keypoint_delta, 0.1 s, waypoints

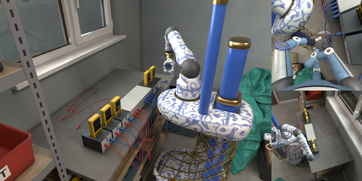R 241 601 1377, -11 55 -83, -36 76 54, 36, tips 0 -37 142, -18 -10 95, -17 9 147. Base. Camera 1501, -2 47 88, 100 4 0

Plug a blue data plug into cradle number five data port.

R471490517579528525545522517t500500500i500500500m499499500 B500500500
